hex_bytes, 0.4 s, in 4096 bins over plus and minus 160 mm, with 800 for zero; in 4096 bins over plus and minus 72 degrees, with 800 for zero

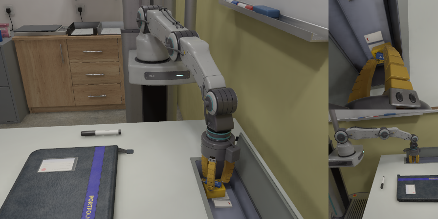R 141 546 683, 0 100 0, -100 0 -10, 37. Camera 1275, 0 43 90, 100 0 0

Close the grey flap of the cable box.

7FA80176D800800800A52
